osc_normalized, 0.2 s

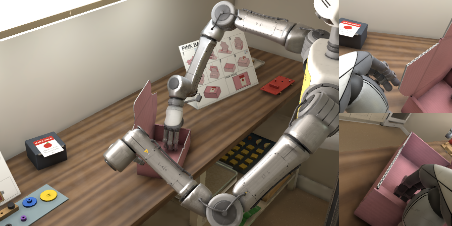R 577 -48 18, 0 1 -100, -3 100 1, 52, tips 13 16 134, 24 84 135, 7 84 135, -11 85 131. L 661 225 122, -35 -64 -69, -92 38 12, 63, tips 12 -11 134, 25 -90 135, 6 -90 135, -11 -91 131. Base. Camera 223 1409 1063, 22 -83 -52, -96 -26 2

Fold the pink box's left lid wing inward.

[-0.001, 0.002, -0.022, 0.000, 0.000, 0.000, 0.00, 0.000, 0.001, -0.006, 0.000, 0.000, 0.000, 0.000, 0.000, 0.000, 0.000, 0.000, 0.000, -0.002, -0.006, 0.000, -0.004, 0.002, 0.007, -0.22, 0.000, 0.000, 0.000, 0.000, 0.000, 0.000, 0.000, 0.000, 0.000, 0.000, 0.000, 0.000, 0.000, 0.000, 0.000]
